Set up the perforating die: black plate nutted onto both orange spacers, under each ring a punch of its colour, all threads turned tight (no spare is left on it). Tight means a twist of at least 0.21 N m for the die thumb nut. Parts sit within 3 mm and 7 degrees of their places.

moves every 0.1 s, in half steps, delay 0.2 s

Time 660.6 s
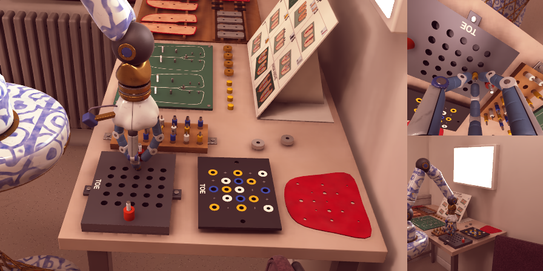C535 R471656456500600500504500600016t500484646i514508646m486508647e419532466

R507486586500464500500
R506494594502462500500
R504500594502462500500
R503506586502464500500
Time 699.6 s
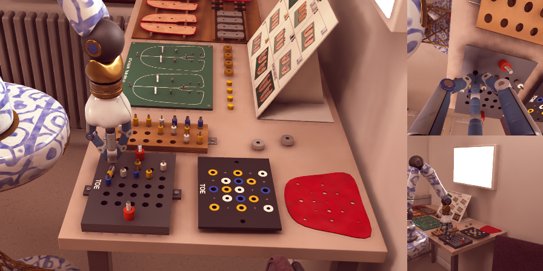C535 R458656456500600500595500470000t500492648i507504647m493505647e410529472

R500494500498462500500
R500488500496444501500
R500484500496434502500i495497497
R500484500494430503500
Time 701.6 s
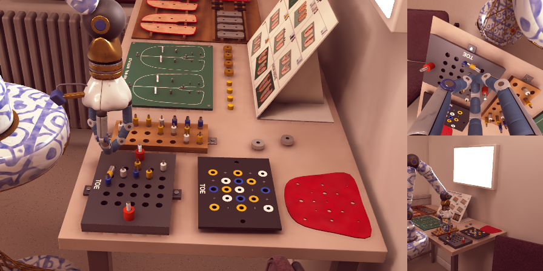C535 R457648452499599487511513599000t500493647i507504647m494504647e402527471

R502536498
R500538500
R498532500
R500524500
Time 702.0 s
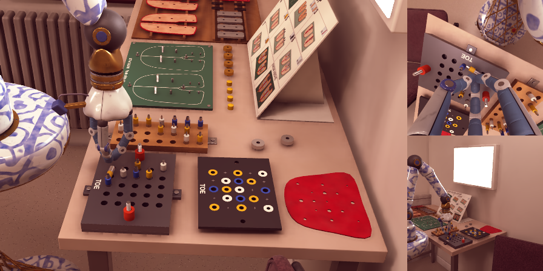C535 R458654452499599487512513598000t500493647i507504647m494504647e407528471

R500516500
R500510500
hold
Rm504498498
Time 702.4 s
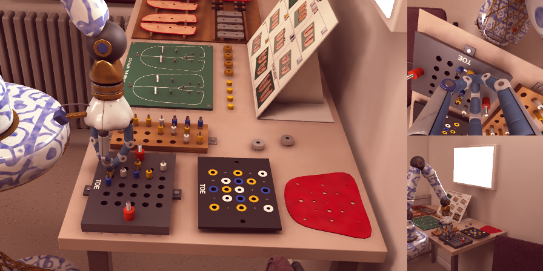C535 R458659452499599487512513598000t500493647i507504647m494504646e412530471

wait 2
Rt500504498i496498498
R498502498
hold
R500500500t500503498m504498498
hold
R500502500
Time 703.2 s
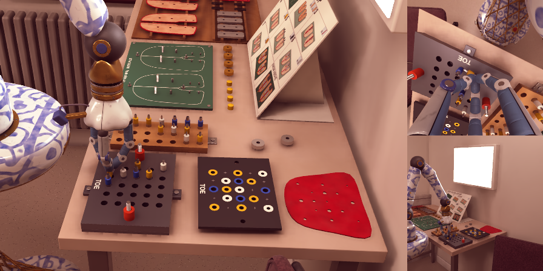C535 R457659452499599487512513598000t500493647i507504647m494504646e412530471

R498502500
R498500502
R499500506500502502500
R499502508
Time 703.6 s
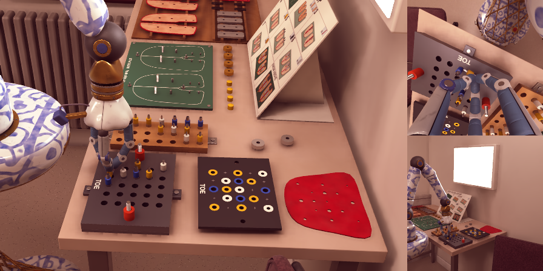C535 R457659452499599487512513598000t500493647i507504647m494504646e412530471

R499502508500504500500
R497502508500504500500
R497502510500504500500t500506497i492496496m507497496
R497500510500504500500t500507497m508496496
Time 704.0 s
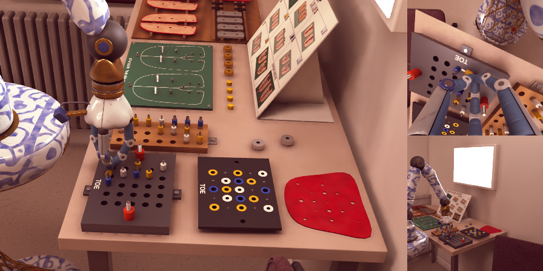C535 R457659454498599487514513598000t500492647i507504647m494504646e412530472

R497502510500504500500t500508496i491495495m509495495
R499502510500504500500t500508496i490494494m510494494
R500502512500504500500t500509495i489493493m511493493
R498502512500504500500t500510495i488493493m512493493
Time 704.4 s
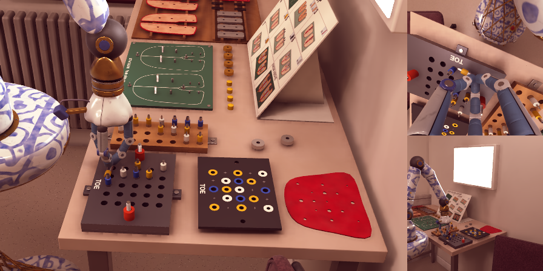C535 R457659456498599487517513598000t500493647i506504647m494504646e412530472

R497502510500504500500
R497502510500504500500t500507497i492495496m508495496
R499502510502504500500t500503499i496498498m504498498
R499500510502504500500t500503498
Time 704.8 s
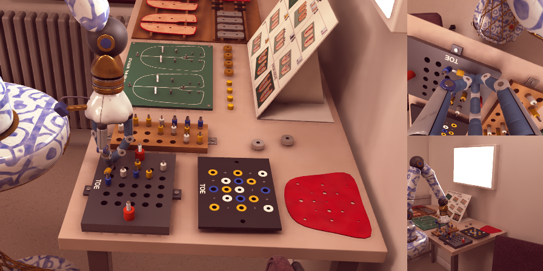C535 R456659458498599487520513597000t500494647i506504647m494504646e412530473

R499500508
R499502506500502500500
R499502504t500504498
R499502504500502500500
